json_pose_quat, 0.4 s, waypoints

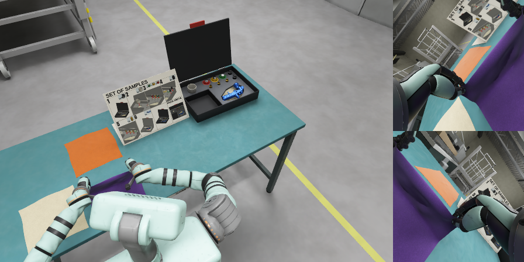R 559 -109 86, 31 -2 -95, 95 8 30, 0, tips 13 37 102, 18 47 104, 4 46 103. L 573 97 85, 31 -2 -95, -93 20 -31, 0, tips 14 -37 103, 19 -48 105, 4 -45 103. Base. Camera -223 5 1180, 57 -35 -75, -52 -85 0
{"right": {"position": [0.559, -0.109, 0.086], "rotation": [0.120, 0.671, 0.725, 0.099], "gripper": 0.000, "thumb": [0.013, 0.037, 0.102], "index": [0.018, 0.047, 0.104], "middle": [0.004, 0.046, 0.103]}, "left": {"position": [0.573, 0.097, 0.085], "rotation": [0.114, -0.625, 0.765, -0.108], "gripper": 0.000, "thumb": [0.014, -0.037, 0.103], "index": [0.019, -0.048, 0.105], "middle": [0.004, -0.045, 0.103]}, "base": [0.000, 0.000, 0.000]}

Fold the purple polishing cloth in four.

{"right": {"position": [0.556, -0.109, 0.084], "rotation": [0.113, 0.672, 0.726, 0.093], "thumb": [0.014, 0.049, 0.097], "index": [0.017, 0.037, 0.100], "middle": [0.004, 0.045, 0.102]}, "left": {"position": [0.569, 0.098, 0.084], "rotation": [0.109, -0.625, 0.766, -0.102], "thumb": [0.015, -0.051, 0.097], "index": [0.017, -0.036, 0.100], "middle": [0.004, -0.044, 0.103]}}
